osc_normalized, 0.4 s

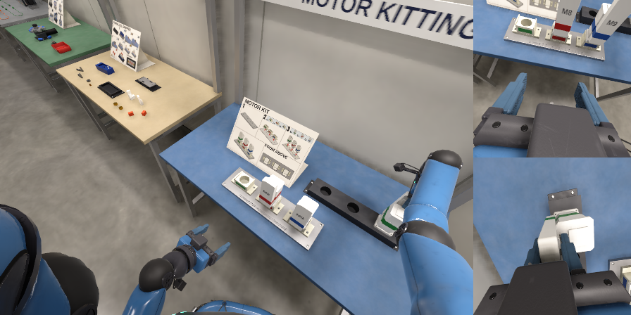R 595 -547 187, -7 -12 -99, -86 50 0, 30. L 322 125 224, 68 -38 -62, -48 -88 0, 82. Base. Camera 106 14 903, 63 12 -77, 19 -98 0

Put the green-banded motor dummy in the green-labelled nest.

[0.035, 0.061, 0.299, -0.009, 0.004, 0.098, 0.86, 0.000, 0.000, 0.000, 0.000, 0.000, 0.000, -0.74, 0.000, 0.000, 0.000]
